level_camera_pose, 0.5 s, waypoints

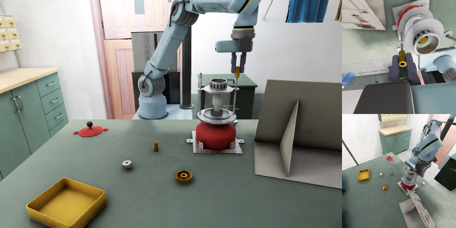R 212 142 692, 1 100 0, -100 1 6, 14. Base. Camera 405, -1 39 92, 100 3 0
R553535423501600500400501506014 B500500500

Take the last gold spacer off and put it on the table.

R560527426501600500400501506000
